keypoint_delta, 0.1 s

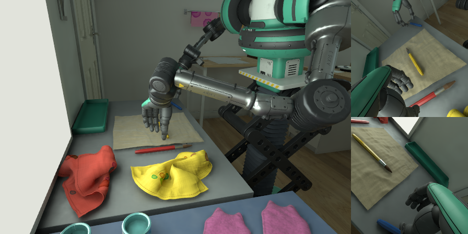R -8 305 961, -1 100 0, -89 0 -46, 36, tips 15 22 124, 21 72 125, 4 72 125, -13 72 121, -28 75 109. L -34 296 584, 0 100 0, 26 0 -97, 36, tips 15 -21 124, 21 -72 125, 4 -72 125, -12 -73 122, -27 -75 109. Base. Camera 1089, 1 39 92, 100 -2 0

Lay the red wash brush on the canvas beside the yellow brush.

R502511534498500501506501505t500500500i500501500m500500500r500500500l500500500 L500519499502501495499501504t500500500i500500500m500500499r500500500l500500500 B500500500
